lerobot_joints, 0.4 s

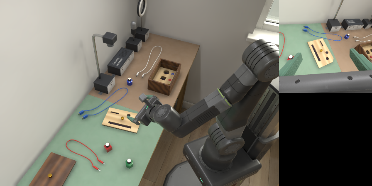R joints 8 6 123 -71 55 -88, 375 -238 317, 17 -80 -57, -84 -42 34, 110. Torso joints 450. Base. Camera 629 373 1133, -26 -62 -74, -92 39 0
{"j1.pos": 7.7, "j2.pos": 6.0, "j3.pos": 123.0, "j4.pos": -70.5, "j5.pos": 54.9, "j6.pos": -87.7, "grip.pos": 100, "t1.pos": 449.9, "forward.pos": 0.0, "left.pos": 0.0, "turn_left.pos": 0.0}

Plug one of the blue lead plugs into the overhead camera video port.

{"j1.pos": 11.0, "j2.pos": 8.8, "j3.pos": 122.2, "j4.pos": -73.4, "j5.pos": 51.8, "j6.pos": -86.4, "grip.pos": 64, "t1.pos": 449.9, "forward.pos": 0.2, "left.pos": -0.1, "turn_left.pos": 0.0}
